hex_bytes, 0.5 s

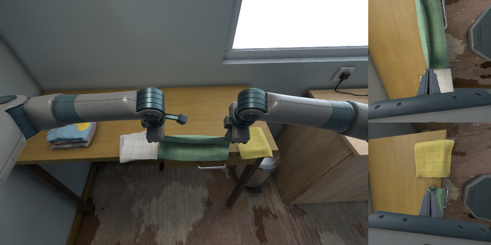R 175 573 423, -1 95 30, -4 30 -95, 2. L -91 566 424, -1 95 32, -2 32 -95, 2. Base. Head -3 49. Camera 1488, 0 75 66, 100 0 0

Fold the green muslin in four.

805955703A267D872DF5A8079B56FEAA47E6748F56800800800800800
